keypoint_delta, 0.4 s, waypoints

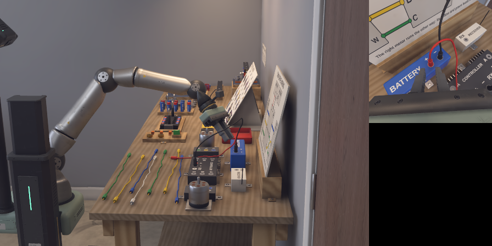R 155 559 1865, 52 74 -44, -63 -1 -77, 21. Base. Camera 670, 0 26 97, 100 2 0

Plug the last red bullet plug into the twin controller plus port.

R473455514433551553435549551 B500500500
